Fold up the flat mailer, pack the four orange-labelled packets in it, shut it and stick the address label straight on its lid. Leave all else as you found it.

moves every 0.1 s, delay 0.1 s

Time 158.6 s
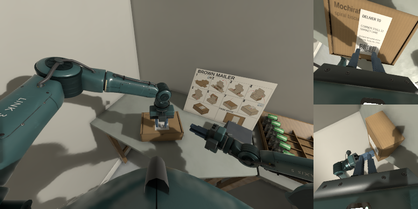C542 R537603328426516565502598478011e628556252 L501616337500600500600500504035e435533315 E500543

R511476491500500500540 L498467500
R512474489500500500540 L491454497502502499500
R506486494500500500540 L479454493504505498500e470469491
R501497499500500501540 L468461490505508498500
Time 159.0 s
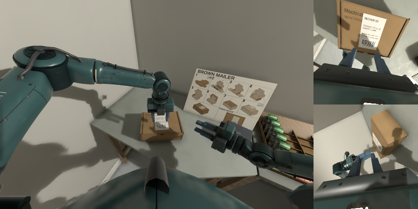C542 R540595325426516565502597478034e630548248 L499601336501600502600499502058e431527314 E500543

L460468488506510497500
L455476487508511496500
R499500500 L451482486509511495500
L449488485508512495500e438498463
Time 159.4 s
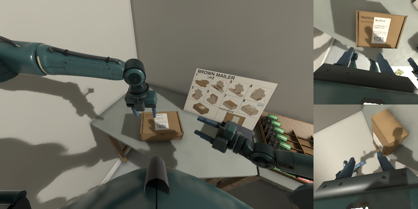C542 R540594325426515565501598478069e631548247 L481588331508599513599494486070e409517306 E500543

L449492485508512496500e440503457
L461495488507509497500
L481498494503504499500
hold
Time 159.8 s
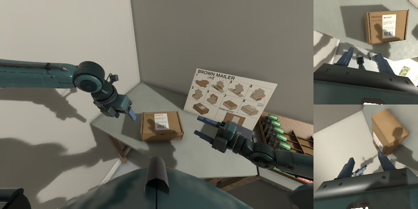C542 R540594325426515565501598478070e631548247 L462585325517596522595490471070e385518289 E500543

L501501501
L501501500500500500500
hold
L500500500
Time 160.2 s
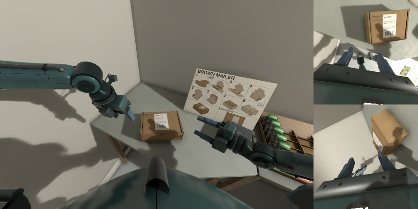C542 R540594325426515565501598478070e631548247 L462585325516596522595490471070e384519288 E500543

hold
hold
hold
hold
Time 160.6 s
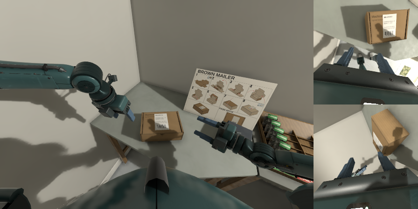C542 R540594325426515565501598478070e631548247 L462585325516596522595490471070e384519288 E500543

hold
hold
hold
hold
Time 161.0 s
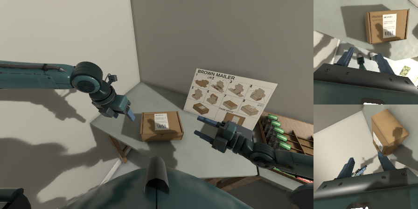C542 R540594325426515565501598478070e631548247 L462585325516596522595490471070e384519288 E500543

done
